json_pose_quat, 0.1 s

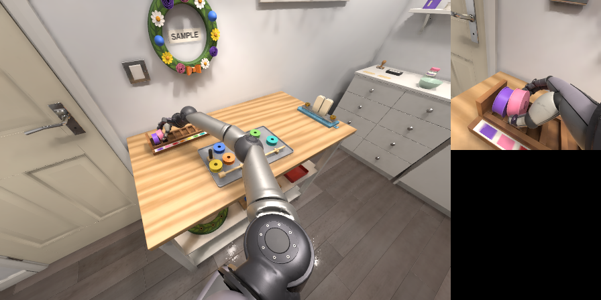R 690 -301 61, 26 55 -79, 95 -31 9, 50, tips 12 8 105, 20 70 105, 6 70 105, -8 36 46. Base. Head -50 45. Camera 103 -65 518, 45 -54 -71, -77 -64 0
{"arm": {"position": [0.690, -0.301, 0.061], "rotation": [0.154, -0.759, -0.566, -0.283], "gripper": 0.050, "thumb": [0.012, 0.008, 0.105], "index": [0.020, 0.070, 0.105], "middle": [0.006, 0.070, 0.105], "ring": [-0.008, 0.036, 0.046]}, "base": [0.000, 0.000, 0.000], "head": [-0.881, 0.792]}

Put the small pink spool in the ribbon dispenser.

{"arm": {"position": [0.690, -0.302, 0.056], "rotation": [0.176, -0.749, -0.556, -0.315], "gripper": 0.035, "thumb": [0.014, 0.024, 0.103], "index": [0.020, 0.062, 0.105], "middle": [0.005, 0.059, 0.103]}}
